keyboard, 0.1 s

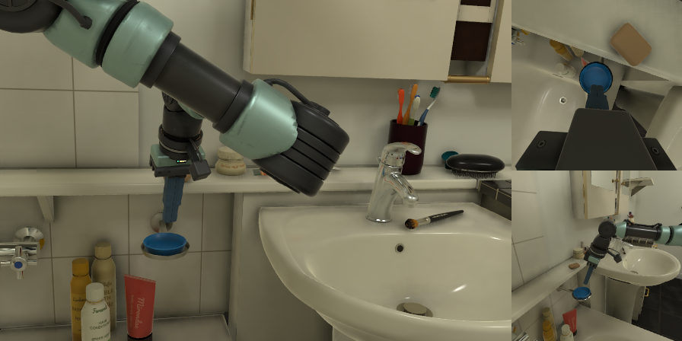R -132 335 884, -14 94 32, 90 -1 44, 0. Camera 1180, 1 27 96, 100 -5 0

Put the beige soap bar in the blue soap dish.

> d3 r15 q5 z37
